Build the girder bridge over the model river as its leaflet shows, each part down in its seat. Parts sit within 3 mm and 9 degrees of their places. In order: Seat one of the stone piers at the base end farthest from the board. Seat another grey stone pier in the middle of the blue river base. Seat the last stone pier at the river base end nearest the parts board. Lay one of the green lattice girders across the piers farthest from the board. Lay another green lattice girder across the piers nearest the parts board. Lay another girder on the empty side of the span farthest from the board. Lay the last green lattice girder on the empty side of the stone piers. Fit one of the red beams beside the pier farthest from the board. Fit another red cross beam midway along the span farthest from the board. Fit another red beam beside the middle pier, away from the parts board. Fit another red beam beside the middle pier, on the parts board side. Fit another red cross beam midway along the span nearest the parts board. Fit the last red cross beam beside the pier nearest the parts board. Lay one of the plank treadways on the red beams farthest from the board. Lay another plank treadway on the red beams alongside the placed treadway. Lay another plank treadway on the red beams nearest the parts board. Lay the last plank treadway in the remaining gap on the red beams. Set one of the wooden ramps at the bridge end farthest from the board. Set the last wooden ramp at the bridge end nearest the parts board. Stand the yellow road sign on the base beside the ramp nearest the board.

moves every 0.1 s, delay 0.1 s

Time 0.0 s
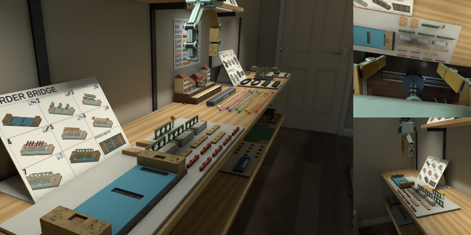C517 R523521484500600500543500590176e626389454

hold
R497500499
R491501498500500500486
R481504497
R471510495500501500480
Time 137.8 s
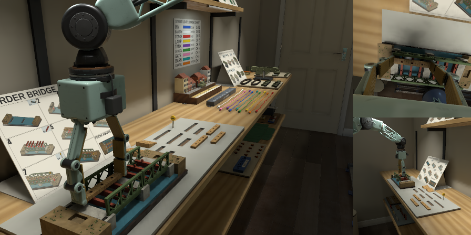C517 R458584398500600500544500590128e568457411

hold
hold
hold
R500500500500500500508
hold
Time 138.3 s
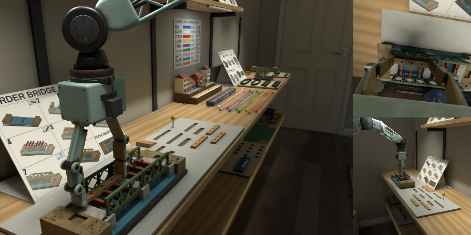C517 R458584398500600500544500590128e568457411

hold
hold
R500497500
R500490500
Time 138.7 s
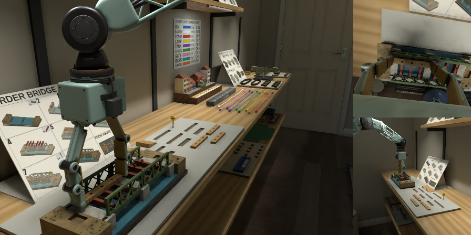C517 R458584398500600500544500590137e568457411

R500482500
R501476502
R506477510
R513482522
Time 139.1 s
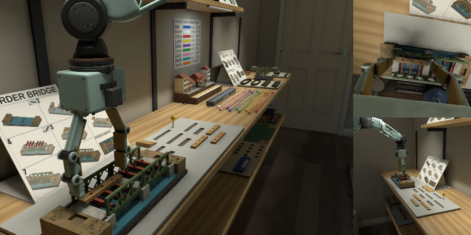C517 R458576398500600500544500590137e570452412

R521488535
R527493547
R532494554500501499503
R534496556
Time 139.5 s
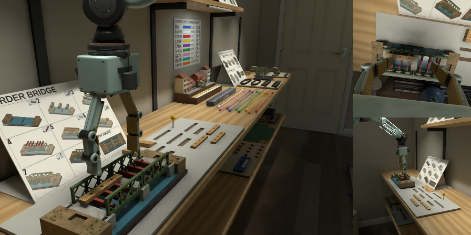C517 R466572412499600500544500590137e575441419

R534498556500500499504
R533498556
R533499557501500498500
R533500556
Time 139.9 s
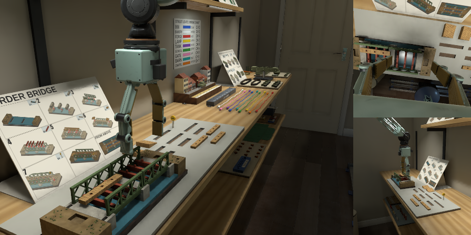C517 R480571436498600499545502590141e584427433

R533500556
R533499557
R534500557501500499503
R533502556501500499503
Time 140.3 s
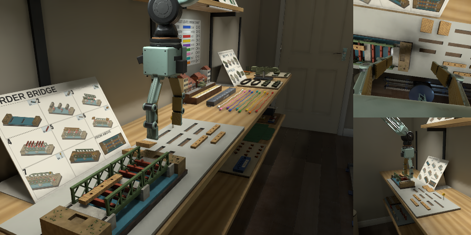C517 R495570461499600499545501590141e592419447

R534504556
R532507556
R532513555
R531519553
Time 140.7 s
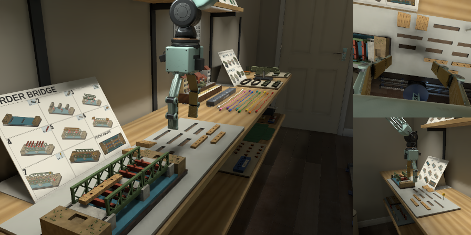C517 R510573488498600499544502590144e600414465

R528528547
R523535539
R516538527
R509534515
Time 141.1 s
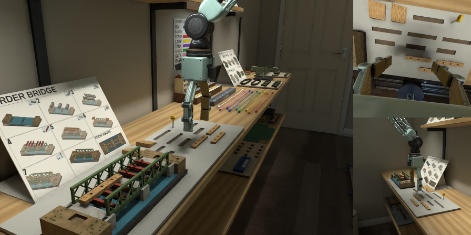C517 R521583505499600498544502590144e601417475

R503526506
R501517502
R500509500
R500504499
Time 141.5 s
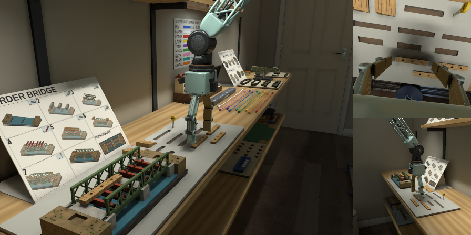C517 R523596510500600499545501590144e596424479

hold
hold
hold
R499503500
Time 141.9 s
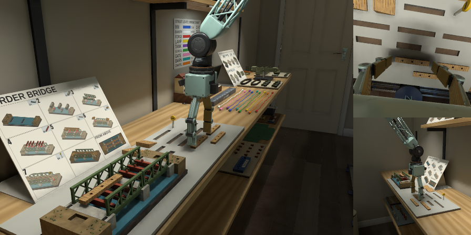C517 R523596510500600500545500590144e596424479

R499506501501500500500
R499507501
R500505500
R500504500
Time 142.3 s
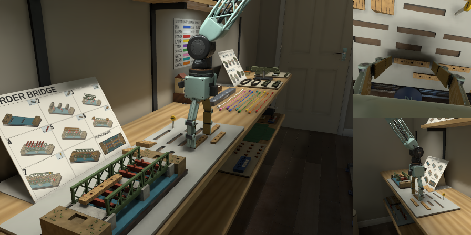C517 R523599510500600501545500590144e595426479

R501503499500500500482
hold
R500500500
hold
